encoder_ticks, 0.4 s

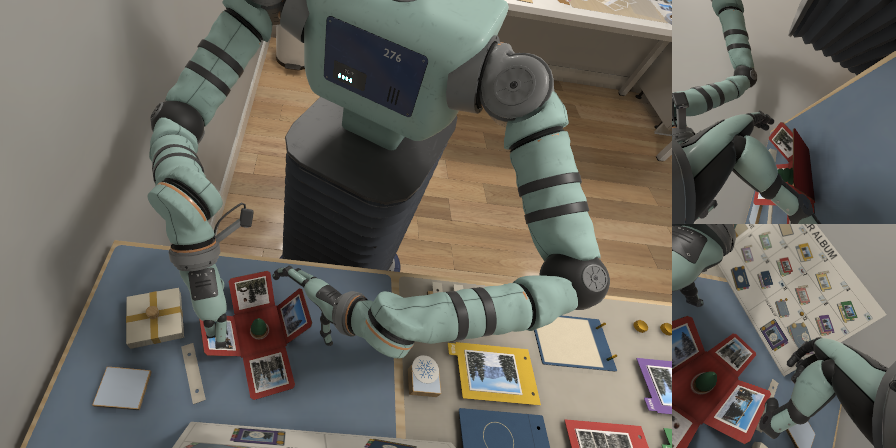R joints 57 18 -33 88 69 -93 35, 553 7 918, 0 0 -100, 70 71 0, 33, tips 13 8 92, 13 71 93, 5 36 62. L joints 47 54 -52 101 124 -58 -66, 444 93 861, 21 -33 -92, 32 91 -26, 81, tips 13 31 89, 17 -110 90, 3 -111 91. Torso joints 245. Base. Camera 719 220 1528, -56 -20 -80, -49 86 13
2693,2255,1674,3051,2834,986,2441,33,13,8,92,13,71,93,5,36,62,2585,2660,1460,3200,3464,1392,1299,81,13,31,89,17,-110,90,3,-111,91,245,0,0,2048

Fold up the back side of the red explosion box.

2693,2255,1673,3050,2833,989,2439,33,13,9,92,13,71,93,5,36,62,2637,2728,1411,3295,3351,1496,1519,81,13,31,90,17,-110,90,4,-110,92,245,0,0,2048
